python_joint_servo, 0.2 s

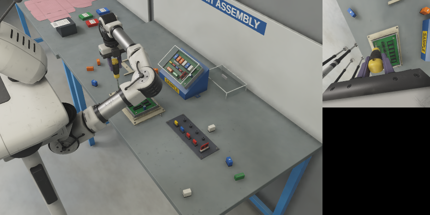R joints 20 115 -74 104 -63 99 4, 593 271 192, 2 -1 -100, 100 -8 2, 31. Torso joints 555. Base. Camera 111 -853 1044, 40 62 -68, 83 -55 -1
arm.servo_j([0.355, 2.005, -1.287, 1.813, -1.092, 1.725, 0.063])
arm.gripper.move(0.031)
torso.move(0.555)
base.move(0.000, 0.000, 0.000)

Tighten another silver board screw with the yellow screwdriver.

arm.servo_j([0.355, 2.012, -1.297, 1.811, -1.076, 1.715, 0.601])
arm.gripper.move(0.022)
torso.move(0.554)
